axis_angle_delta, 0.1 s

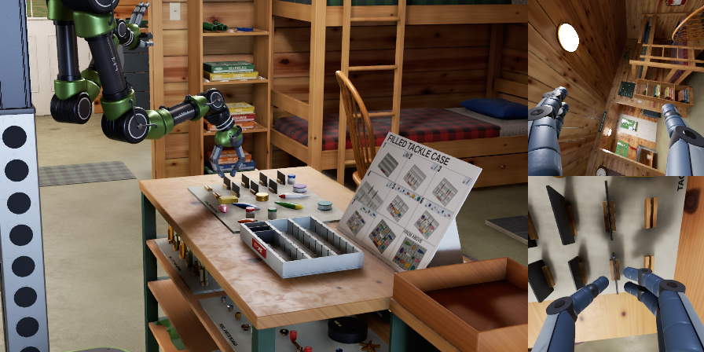R 527 16 60, -5 0 -100, -100 0 5, 20, tips 0 -19 146, 12 19 146, -12 18 147. L 410 588 478, 64 71 29, 19 22 -96, 126, tips 0 75 145, 12 -74 147, -12 -74 147. Base. Camera -250 -2331 718, 35 90 -26, 93 -36 1

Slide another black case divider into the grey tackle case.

right position: 0.0 -0.1 -1.6; rotation: 0.17 0.71 0.68 0.7; gripper: 1.2; thumb: 0.0 0.5 0.0; index: 0.0 -0.4 0.0; middle: 0.0 -0.5 0.0
left position: 0.0 0.0 0.0; index: 0.0 0.0 0.0; middle: 0.0 0.0 0.0
base: 0.0 0.0 0.0
